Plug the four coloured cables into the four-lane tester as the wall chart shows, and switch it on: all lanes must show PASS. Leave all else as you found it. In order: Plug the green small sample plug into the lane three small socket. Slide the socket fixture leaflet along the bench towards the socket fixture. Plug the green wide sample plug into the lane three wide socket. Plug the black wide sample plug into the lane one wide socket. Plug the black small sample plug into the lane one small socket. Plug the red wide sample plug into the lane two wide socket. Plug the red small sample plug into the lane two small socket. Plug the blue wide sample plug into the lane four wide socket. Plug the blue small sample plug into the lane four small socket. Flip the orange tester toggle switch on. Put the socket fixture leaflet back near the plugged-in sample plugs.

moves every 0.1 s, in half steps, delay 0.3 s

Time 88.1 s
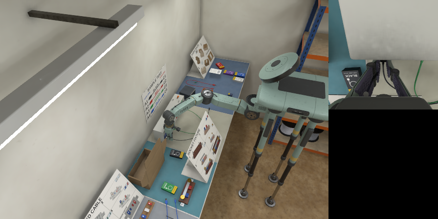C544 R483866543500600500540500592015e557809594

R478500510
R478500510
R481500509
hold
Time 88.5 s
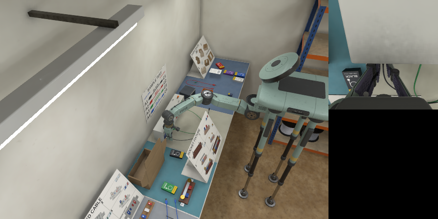C544 R482866543502600499540500592015e557809593

R494500504
R503500499502502505521
R504500500
hold
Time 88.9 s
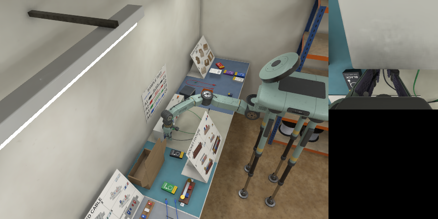C544 R481866544502600499540500592015e556810591

hold
hold
hold
hold
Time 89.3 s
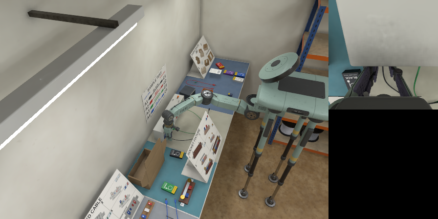C544 R481866544500600500541500591030e557810593

hold
R500494500
R504484502
R517474512500508500500
R533468525500516500497e523472543
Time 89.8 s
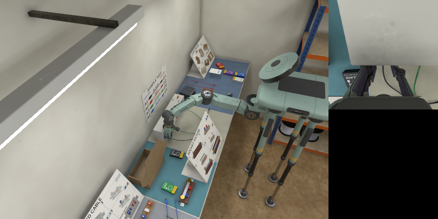C544 R481866544500600500541500591036e557809593

R552464542500524500500e535466565
R567464552500530500500e547466579
R580468562498536499500e559468591
R585472567498538499500e566470589
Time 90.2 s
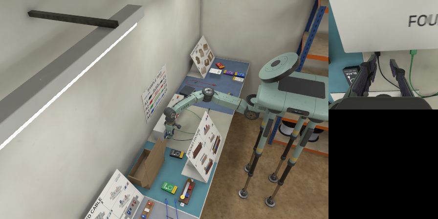C544 R486860547500600500547500588033e559806597

R588480570499540497500e572474585
R585490571499540497500e574480577
R583500575499540497500e579486575
R583508577499540497500e583490570
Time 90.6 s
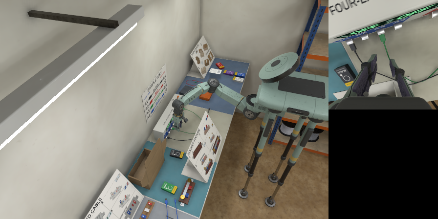C544 R502854560498600500568501573033e571799615

R581514576499538497500e586492563
R582516578501540498500
R584514579501540498500
R583514577499540497500
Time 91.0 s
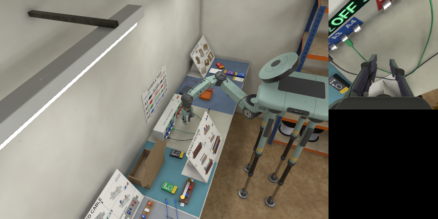C544 R519854575499600500586501551033e587796631

R581516576499538497500e601494539
R581516576501538498500
R583514577501540498500
R581514576499540497500
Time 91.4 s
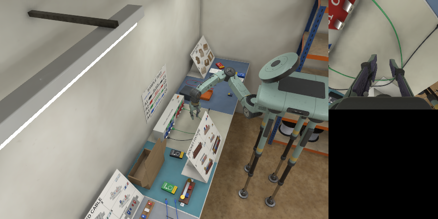C544 R536857592499600500597501525033e608795643

R582516578499540497500e612502513
R580516578501538498500e611498504
R571512567500534500500e598502499
R562510559500530500500e585504495
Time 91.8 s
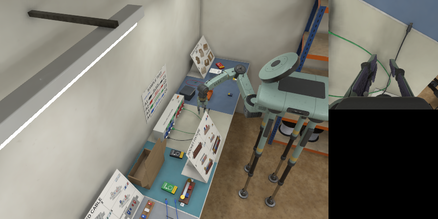C544 R553860608500600500600500497033e630795649

R545508541501522498500
R529506528501514498500
R512504512501506498500
R505502504
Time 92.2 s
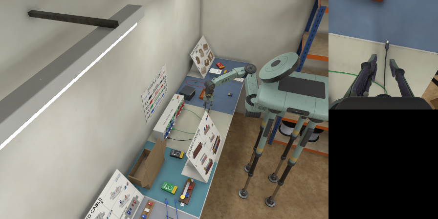C544 R567863621499600500596501473033e652796650

R500500500
hold
hold
hold
hold
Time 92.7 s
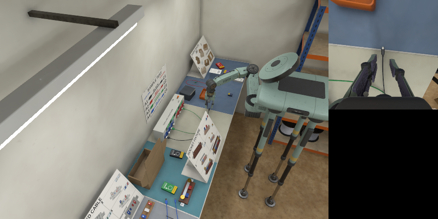C544 R570864624500600500595500469033e656796649

R499514502
R499530502
R499546502
R499550502
R499540502
R502522501
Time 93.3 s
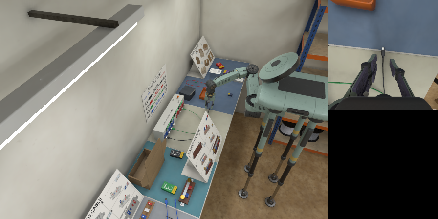C544 R570866624500600500595500469033e656797650

R502508501e503496499
hold
hold
R500500500500500500490
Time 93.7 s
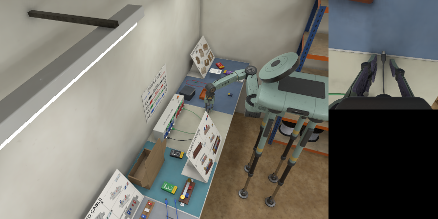C544 R570875624500600500595500470033e655802651

R500500500500500500490
R500500500500500500490
R500500500500500500470
hold
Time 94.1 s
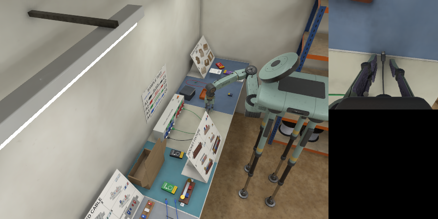C544 R570875624500600500595500470033e655801651

hold
hold
hold
hold
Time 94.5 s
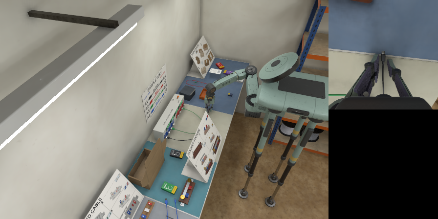C544 R570875624500600500595500470018e655801651

hold
hold
hold
R500492500
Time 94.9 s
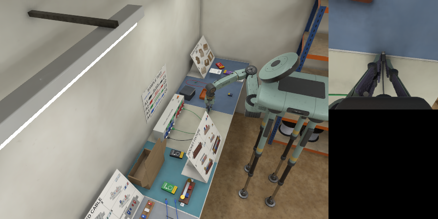C544 R570875624500600500595500470010e655801651

R498482499
R491464496500492500500
R480450491500480500500
R463438484500462500500
R447432477500448500500
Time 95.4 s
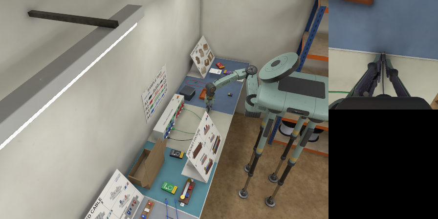C544 R570872624500600500595500470010e656800651

R429442468500434500500e415488501
R413454459500424500500e396494499
R404476455500422500500e387504495
R399488452500422500500e382514491
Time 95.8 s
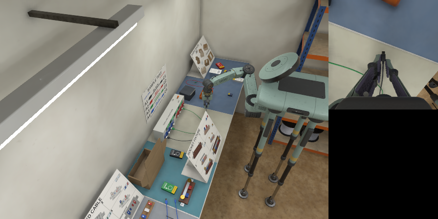C544 R561859620500600500600500499010e649797651

R396496453502422501500e383516483
R396500453501422503500e387520475
R398508454499424502500e395522470
R405514457499428502500
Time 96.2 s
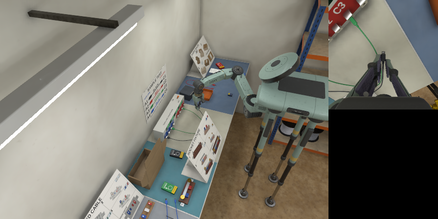C544 R541854611501600500585499553010e625798650

R416526467501438503500
R433536478501454503500
R454540491501472503500
R470538500501486503500
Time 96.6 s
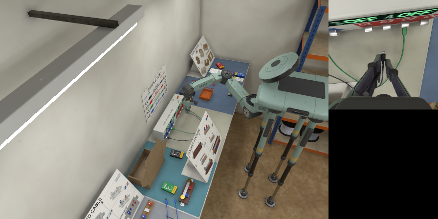C544 R520856601501600499546500589010e602802643

R482530506
R492520503499498502500
R497510503
hold
